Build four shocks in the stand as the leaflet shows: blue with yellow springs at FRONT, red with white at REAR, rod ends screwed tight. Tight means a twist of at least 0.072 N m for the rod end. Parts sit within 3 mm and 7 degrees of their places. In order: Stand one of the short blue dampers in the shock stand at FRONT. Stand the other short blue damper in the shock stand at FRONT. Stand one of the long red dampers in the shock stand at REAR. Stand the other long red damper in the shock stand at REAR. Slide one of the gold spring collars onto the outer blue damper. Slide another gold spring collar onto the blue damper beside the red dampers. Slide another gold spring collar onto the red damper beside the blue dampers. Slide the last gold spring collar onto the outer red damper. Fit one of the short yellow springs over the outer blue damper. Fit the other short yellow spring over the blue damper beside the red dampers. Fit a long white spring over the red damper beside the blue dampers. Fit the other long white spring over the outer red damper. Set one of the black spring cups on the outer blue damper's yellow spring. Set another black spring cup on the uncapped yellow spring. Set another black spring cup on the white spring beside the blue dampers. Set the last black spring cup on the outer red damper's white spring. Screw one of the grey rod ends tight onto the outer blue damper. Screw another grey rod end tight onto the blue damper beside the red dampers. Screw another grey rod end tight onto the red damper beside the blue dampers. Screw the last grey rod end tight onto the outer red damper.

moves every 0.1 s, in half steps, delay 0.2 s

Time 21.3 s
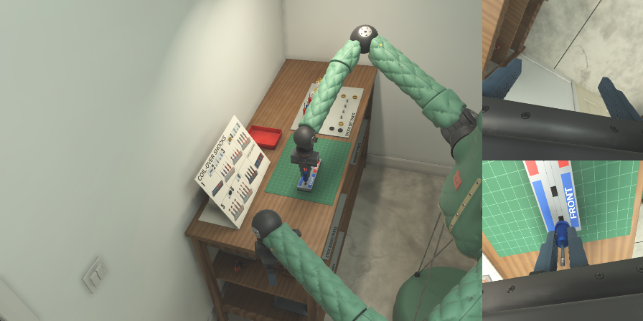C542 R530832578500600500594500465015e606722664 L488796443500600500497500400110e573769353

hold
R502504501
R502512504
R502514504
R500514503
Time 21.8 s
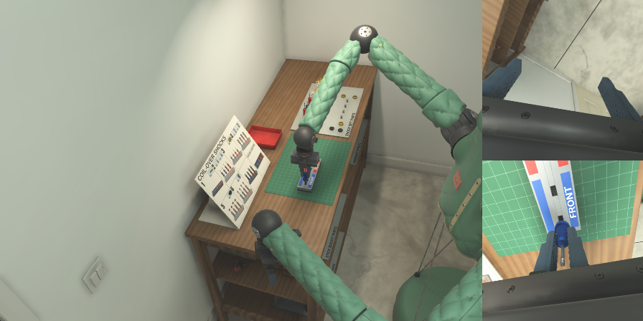C542 R530832578500600500594500465015e606723664 L488796443500600500497500400110e573769353

R502514501
R503512500
R501512498
R501512498
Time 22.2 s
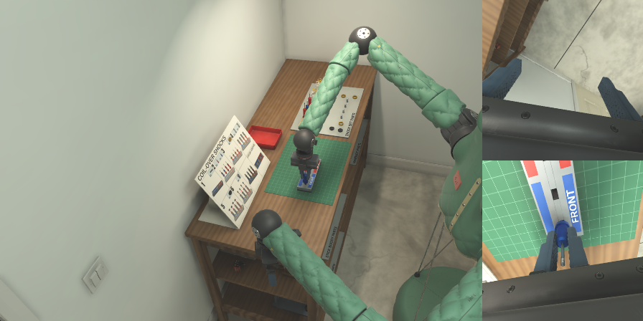C542 R530836578500600500594500465015e605724664 L488796443500600500497500400110e573769353

R502506501
R502500501
hold
hold
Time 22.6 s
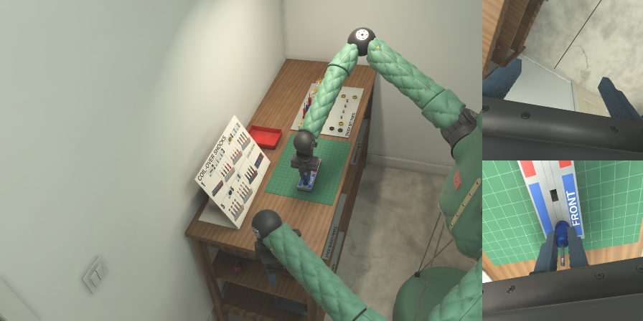C542 R530839578500600500594500465015e604725663 L488796443500600500497500400110e573769353

R503498500500500500521
hold
hold
hold
hold
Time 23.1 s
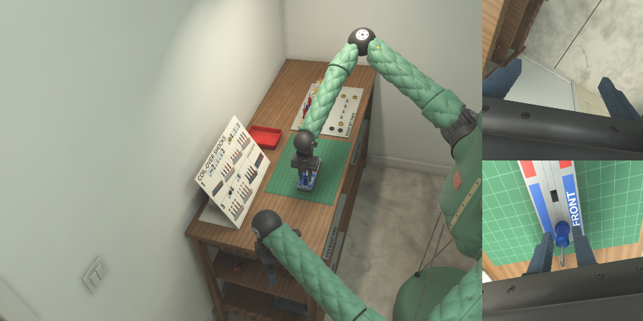C542 R530839579500600500594500465028e604725663 L488796443500600500497500400110e573769353

hold
R501480498
R501458498
R503436500
R503422505e517482504
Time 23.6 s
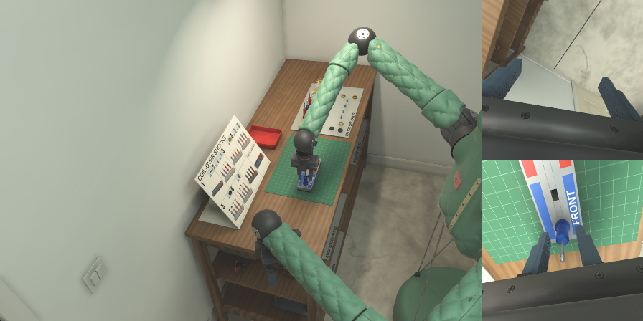C542 R529836578500600500594500465036e604724663 L488796443500600500497500400110e573769353

R506422526e530492518
R510430550e543500529
R511448570e548514536
R512468584500500500504e551522539
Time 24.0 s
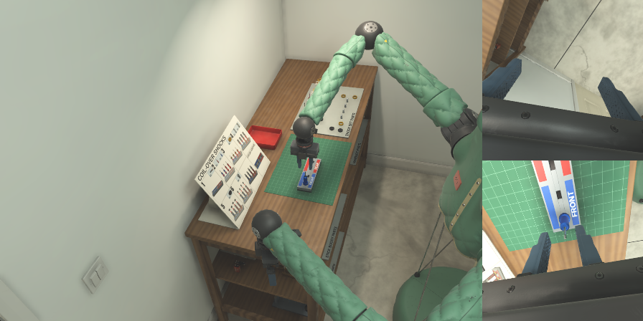C542 R530822581500600500594500465036e612720667 L488796443500600500497500400110e573769353

R514482591e551528539
R514490591e548532536
R515496597e548538536
R515498600e549540534
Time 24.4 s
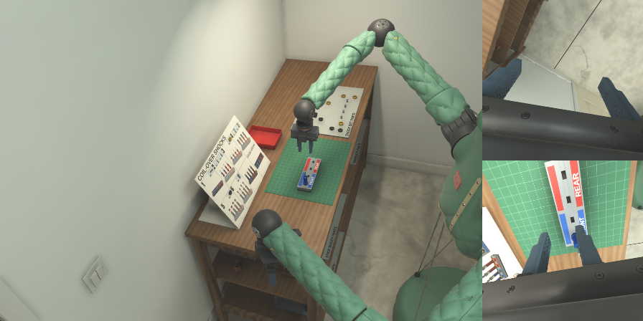C542 R533815601500600499594500465040e627725677 L489796443500600500497500400110e573769353

R516500601e549542532
R517500604502502501500e549544529
R517498604e549544526
R517498604e543542521
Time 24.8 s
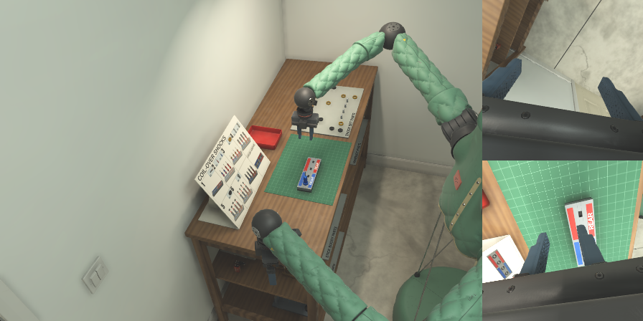C542 R535815623500600499594500465040e641735686 L489796443500600500497500400110e573769353

R516498601e534540516
R516498601501502498504e532540514
R516498601e529538512
R517498604e528540511
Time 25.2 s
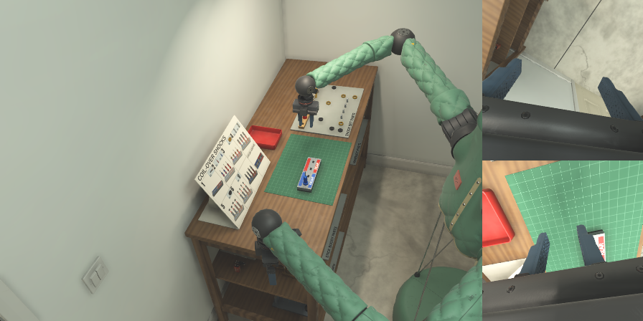C542 R539815646500600499593500464040e655747693 L489796443500600500497500400110e573769353

R517496604
R517498604
R515498602
R515496597
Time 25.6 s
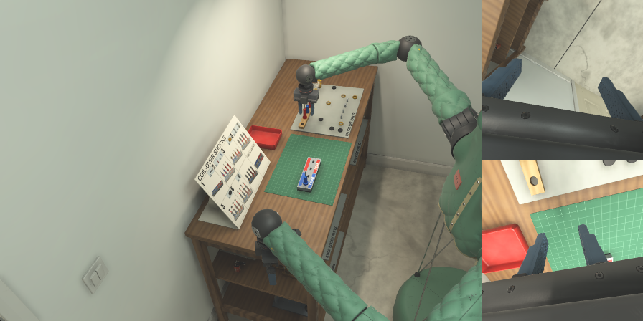C542 R542816667500600499593499463044e665759696 L488796443500600500497500400110e573769353

R514496588
R512496579
R511498570
R512502563
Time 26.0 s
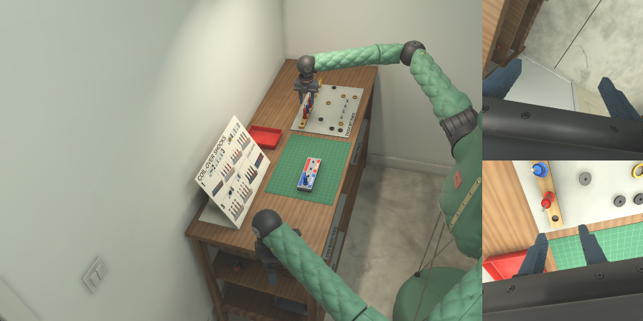C542 R545816691500600499593500463044e671766697 L488796443500600500497500400110e573769353

R510508559
R510514553
R509520542
R508524525
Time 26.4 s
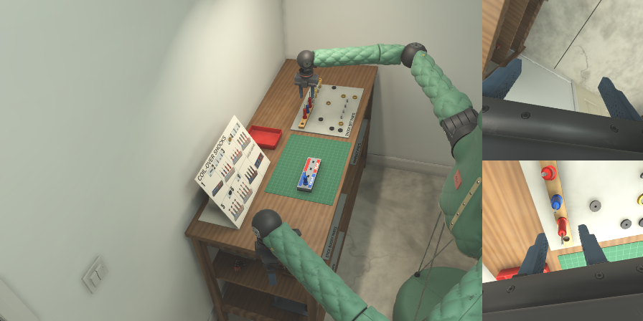C542 R546819705500600499593500463044e673769697 L488796443500600500497500400110e573769353

R505514510
R503502500
hold
hold
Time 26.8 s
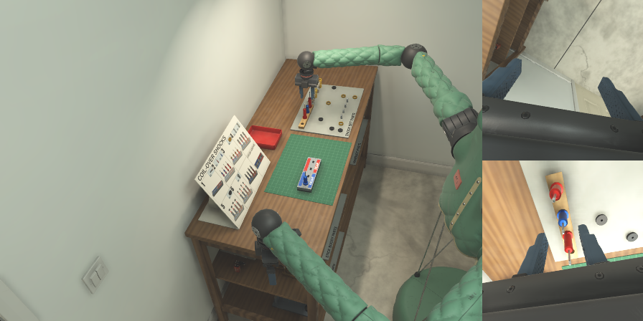C542 R547823710500600500593500463044e674771698 L488796443500600500497500400110e573769353

hold
hold
hold
R504494495
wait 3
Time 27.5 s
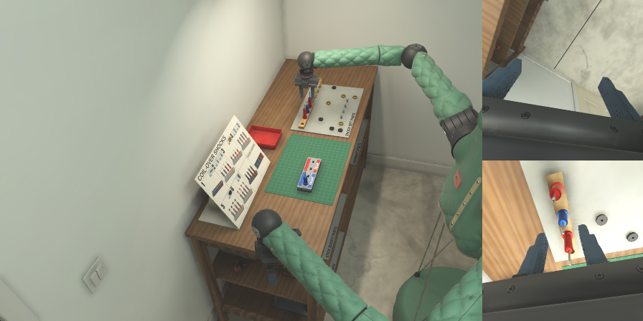C542 R547823710500600500593500463044e674771698 L488796443500600500497500400110e573769353

R503510497
R503526497
R504540498
R503548500
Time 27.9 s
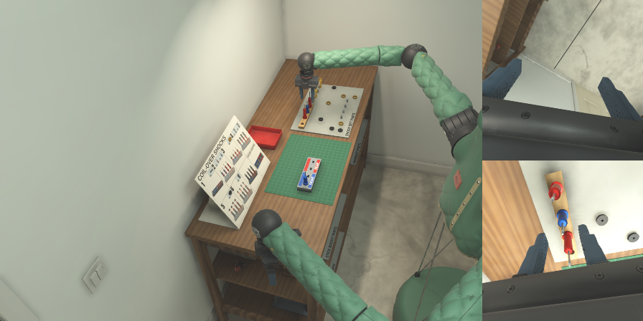C542 R547825710500600500593500463044e674771698 L489796443500600500497500400110e573769353

R503546497
R503536497
R503524497
R504516498
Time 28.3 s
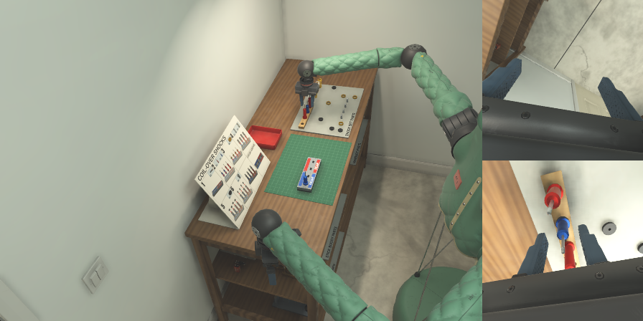C542 R547836710500600500593500463044e674771698 L488796443500600500497500400110e573769353

R504506498
hold
R503494497500502500460
R503494497500502500460
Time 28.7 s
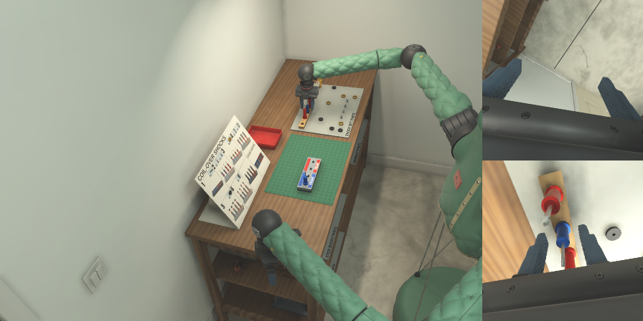C542 R547840710500600500593500463044e673771698 L488796443500600500497500400110e573769353

R504496498502500501460
R504496498502500501471
R504496498500500500500
hold
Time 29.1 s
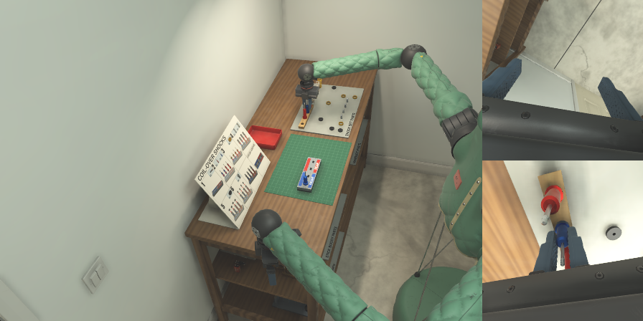C542 R547840710500600500593500463015e673772698 L488796443500600500497500400110e573769353

hold
hold
R503476497
R503454497
R503428497
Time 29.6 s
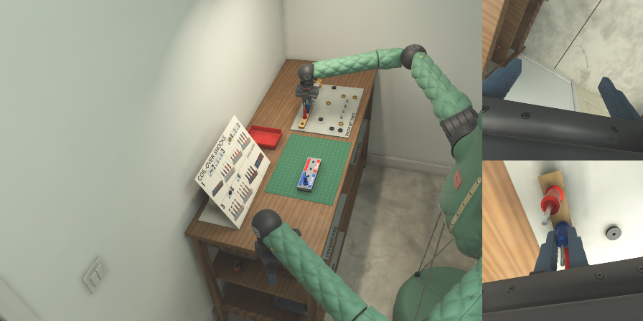C542 R547840710500600500593500463015e673772698 L488796443500600500497500400110e573769353

R504408498
R504398498
R504396493e482468500
R501408472
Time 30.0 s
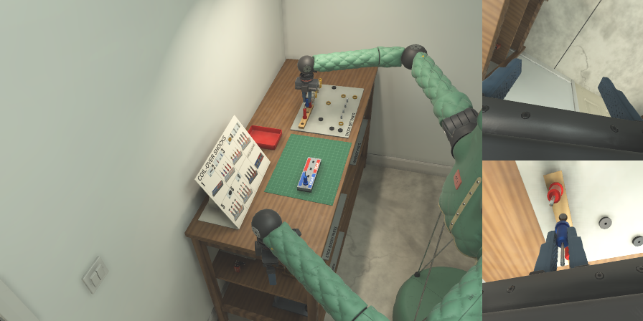C542 R547826710500600500593500463015e674772698 L488796443500600500497500400110e573769353

R497428448
R493456428
R493482413
R493502410
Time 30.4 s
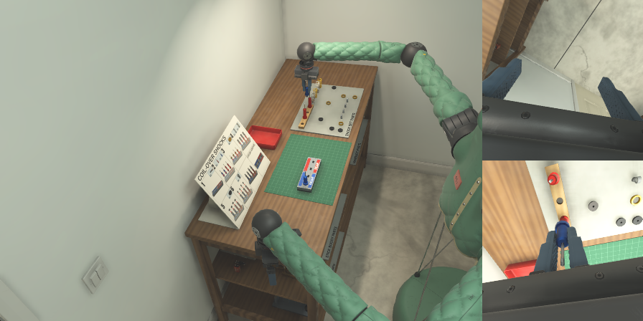C542 R547807704500600500593500463015e673768697 L489796443500600500497500400110e573769353

R491510408
R492518401497498500500
R492520398
R492520393e460456492
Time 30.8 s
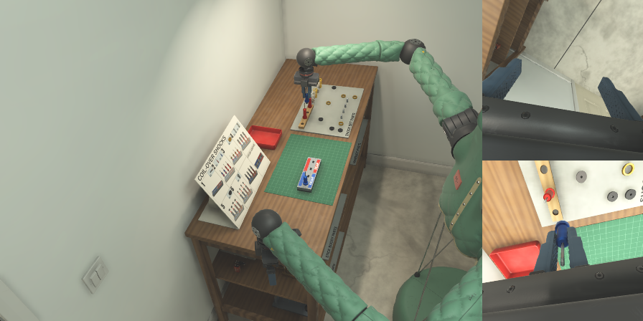C542 R544806687500600501593500463015e670764697 L488796443500600500497500400110e573769353

R491522390
R490524392
R490522394
R490522392
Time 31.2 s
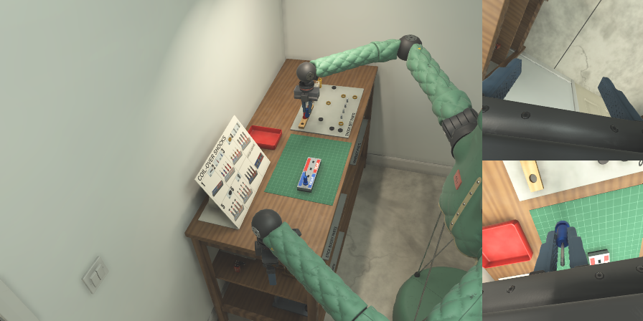C542 R542812662500600500593500463015e664756696 L488796443500600500497500400110e573769353

R492522393500498500500e429446476
R492522393
R489524390
R489522390
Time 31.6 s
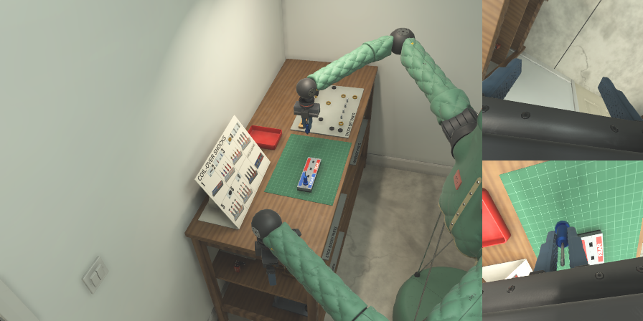C542 R540817642500600500593500464015e653745692 L488796443500600500497500400110e573769353

R490522394e412456459
R491520400e414466458
R493518410
R494514427
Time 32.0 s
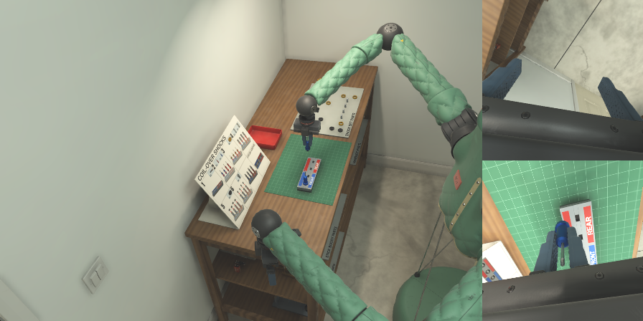C542 R537823618501600501593500464015e637734685 L488796443500600500497500400110e573769353

R494512442
R496512449
R496514452
R497518461
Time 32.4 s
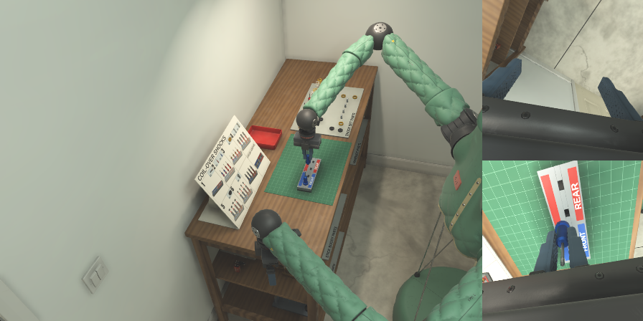C542 R535828599501600500593500464015e624729677 L488796443500600500497500400110e573769353

R499522470
R500512484
R501502496
hold
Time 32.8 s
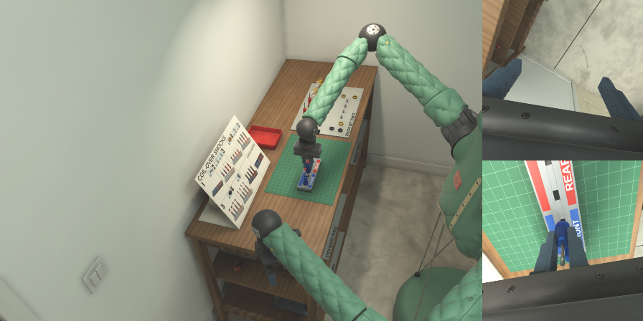C542 R534833590500600500593500464015e616726672 L488796443500600500497500400110e573769353

hold
hold
hold
R502498501
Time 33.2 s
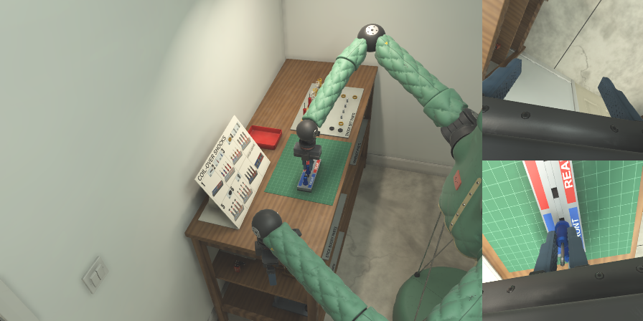C542 R534833590500600500593500464015e616726672 L489796443500600500497500400110e573769353

R502498501
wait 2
R503504497
R504512498
R503514500
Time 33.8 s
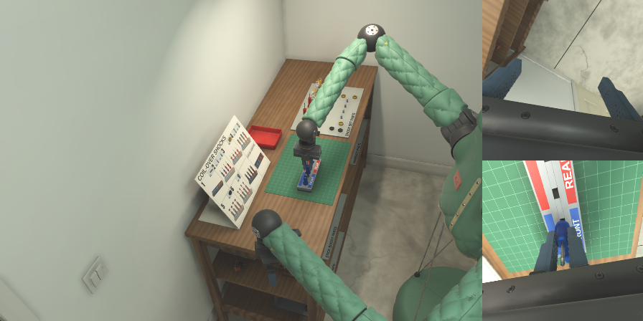C542 R534834590500600500593500464015e616727672 L488796443500600500497500400110e573769353

R501512498
R501512498
R503512500e479498487
R503506500e482496487
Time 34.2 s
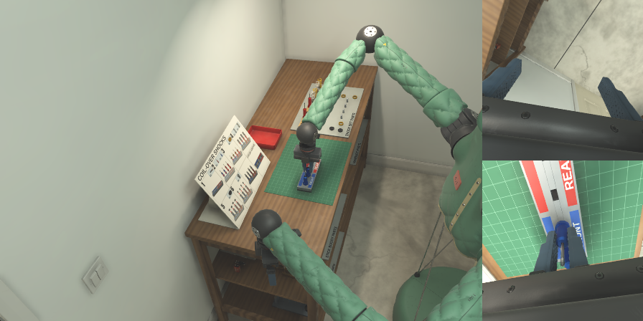C542 R534837590500600500593500464015e615727672 L488796443500600500497500400110e573769353

Re484498489
hold
hold
R501500498500498500521
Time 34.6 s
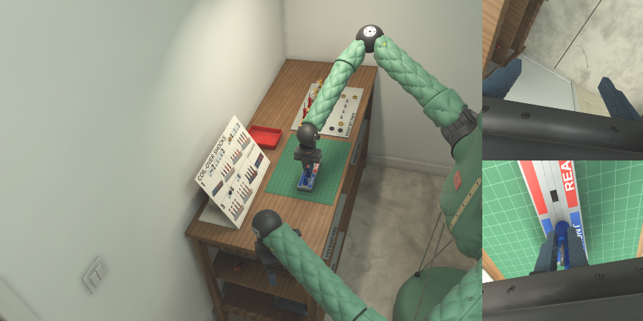C542 R534839590500600500593500464015e614727671 L489796443500600500497500400110e573769353

hold
hold
R503496500
hold
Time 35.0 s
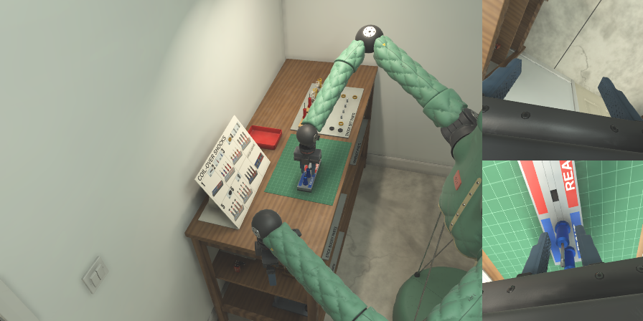C542 R534839590500600500594500465036e613727670 L488796443500600500497500400110e573769353

hold
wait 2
R501480498
R503458500
R503434500
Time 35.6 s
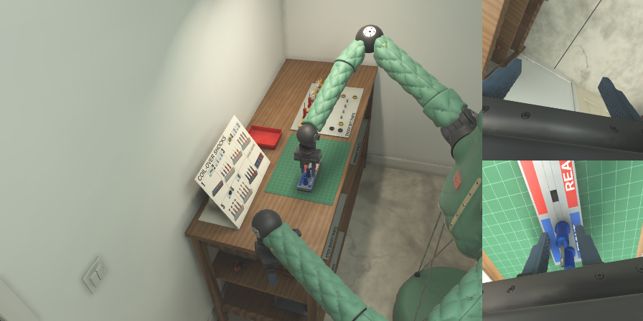C542 R534839590500600500594500465036e614727671 L488796443500600500497500400110e573769353

R503422505
R505418525
R507428548500502500504
R507448569e546518532
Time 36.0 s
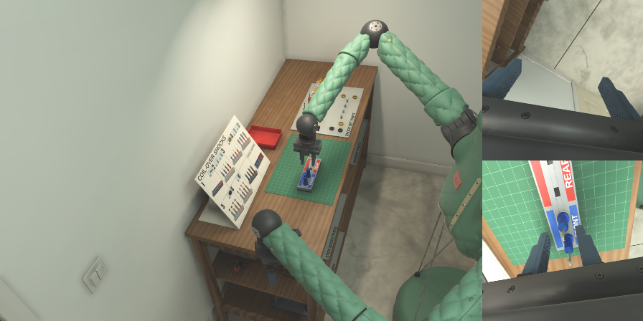C542 R534824591500600500594500465036e619723672 L489796443500600500497500400110e573769353

R508466583e547530535
R510480590e546534532
R510488590
R510492596
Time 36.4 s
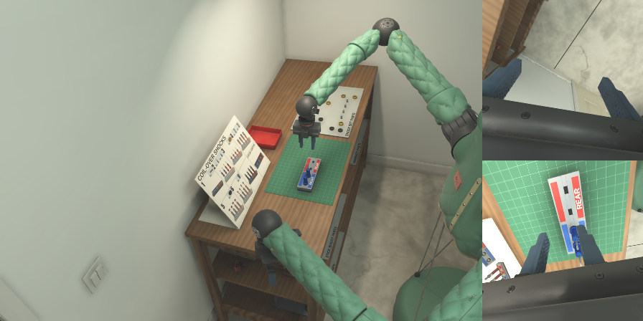C542 R535814607500600499593500464040e632726680 L489796443500600500497500400110e573769353

R511494598
R511496601
R509496603e539544523
R509496603e536544520
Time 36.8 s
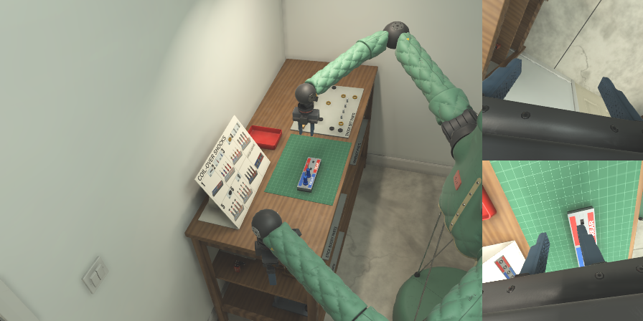C542 R537814629500600499593500464040e646735688 L489796443500600500497500400110e573769353

R511496601503502500505e530538515
R511496601
R511494601502500501503
R511494604
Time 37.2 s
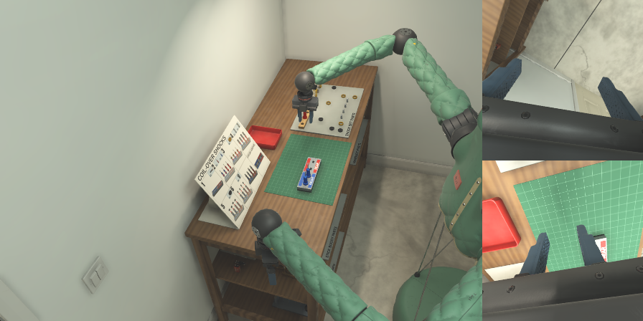C542 R539814652500600499593500464040e658747693 L488796443500600500497500400110e573769353

R511496601
R510494593501502498500
R509494576
R508498567
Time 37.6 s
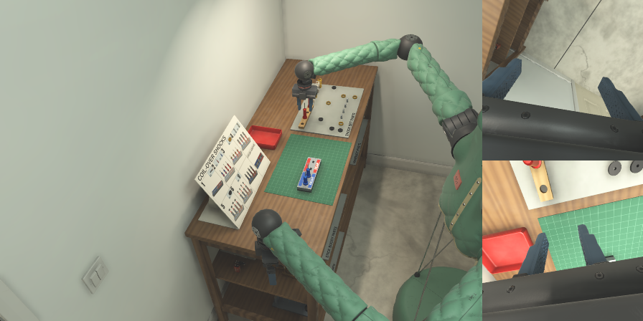C542 R541814675500600499593500464043e666757696 L489796443500600500497500400110e573769353

R506500563
R507504559
R509512555502500501505
R507520541
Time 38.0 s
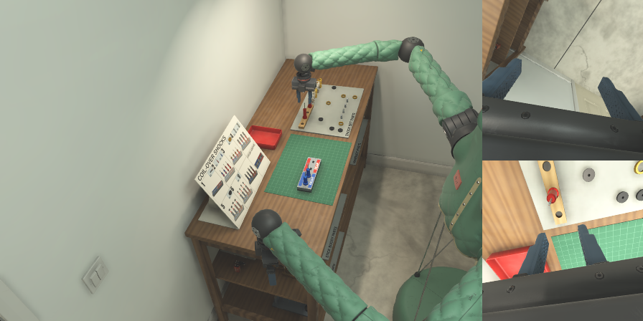C542 R542814690500600499593499463043e669761697 L488796443500600500497500400110e573769353

R505524525
R502514510503500500497
hold
R503496497500500500500
